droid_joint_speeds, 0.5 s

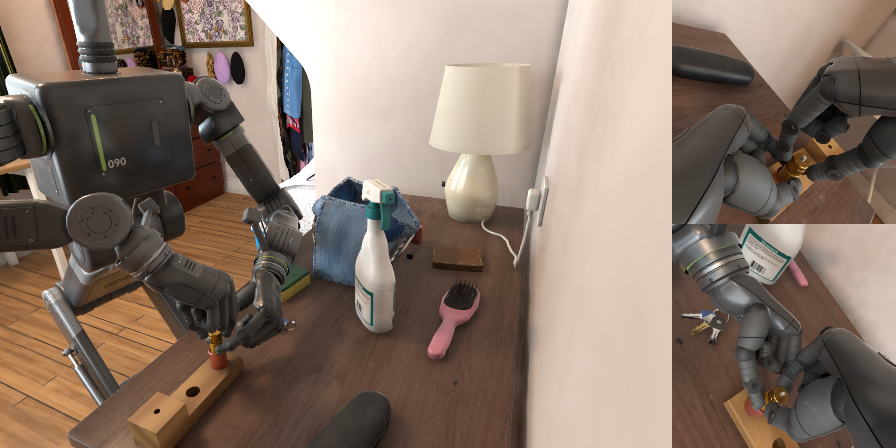R joints 88 52 -94 114 -114 48 -152, 477 -129 87, 0 2 -100, 74 67 1, 9, tips 17 30 124, 15 64 126, 7 45 69, -10 42 61, -21 40 56. L joints 34 14 -45 93 56 -38 50, 479 -125 62, -20 -89 -41, -98 20 4, 5, tips 16 -32 124, 16 -59 125, 7 -45 63, -10 -42 56, -22 -42 51. Torso joints 237. Base. Camera 925 -401 472, -56 72 -40, 79 61 -2

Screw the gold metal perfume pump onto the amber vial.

[0.00, 0.00, 0.00, 0.00, 0.00, 0.00, 0.00, 1.00, -0.024, 0.019, 0.000, 0.025, -0.018, -0.001, 0.000, 0.000, 0.000, 0.000, 0.000, 0.003, 0.000, 0.000, 0.000, 0.00, 0.00, 0.00, 0.00, 0.00, 0.00, 0.00, 1.00, 0.000, 0.000, 0.000, 0.000, 0.000, 0.000, 0.000, 0.000, 0.000, 0.000, 0.000, 0.000, 0.000, 0.000, 0.000, 0.000, 0.000, 0.000, 0.000]
